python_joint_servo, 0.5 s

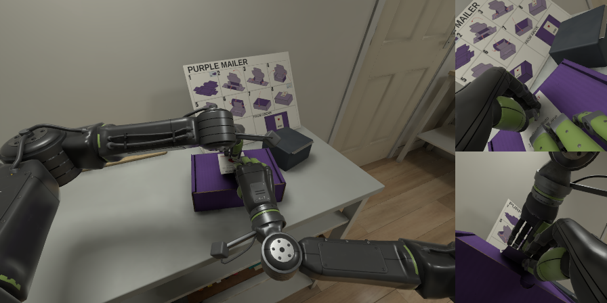R joints 68 22 -97 116 144 72 -83, 498 83 93, 80 38 -47, 42 21 88, 0, tips 15 43 124, 20 54 125, 4 53 125, -12 52 121, -28 52 109. L joints 88 35 -84 107 43 -81 75, 565 102 90, 21 1 -98, -98 -2 -21, 0, tips 14 -42 123, 21 -51 126, 4 -50 125, -12 -51 122, -28 -53 109. Torso joints 260. Base. Head 13 37. Camera 107 20 462, 77 18 -61, 22 -97 0
right.servo_j([1.192, 0.384, -1.696, 2.030, 2.513, 1.248, -1.443])
right.gripper.move(0.000)
right.move_thumb(0.015, 0.043, 0.124)
right.move_index(0.020, 0.054, 0.125)
right.move_middle(0.004, 0.053, 0.125)
right.move_ring(-0.012, 0.052, 0.121)
right.move_little(-0.028, 0.052, 0.109)
left.servo_j([1.543, 0.608, -1.463, 1.867, 0.753, -1.419, 1.306])
left.gripper.move(0.000)
left.move_thumb(0.014, -0.042, 0.123)
left.move_index(0.021, -0.051, 0.126)
left.move_middle(0.004, -0.050, 0.125)
left.move_ring(-0.012, -0.051, 0.122)
left.move_little(-0.028, -0.053, 0.109)
torso.move(0.260)
base.move(0.000, 0.000, 0.000)
head.move(0.225, 0.653)

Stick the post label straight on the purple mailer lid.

right.servo_j([1.192, 0.384, -1.696, 2.025, 2.514, 1.245, -1.441])
right.move_thumb(0.016, 0.050, 0.121)
right.move_index(0.020, 0.048, 0.122)
right.move_middle(0.004, 0.048, 0.122)
right.move_ring(-0.012, 0.051, 0.121)
right.move_little(-0.027, 0.051, 0.109)
left.servo_j([1.523, 0.608, -1.472, 1.864, 0.735, -1.407, 1.312])
left.move_thumb(0.019, -0.073, 0.107)
left.move_index(0.019, -0.032, 0.116)
left.move_middle(0.005, -0.041, 0.120)
left.move_ring(-0.012, -0.052, 0.122)
head.move(0.226, 0.654)
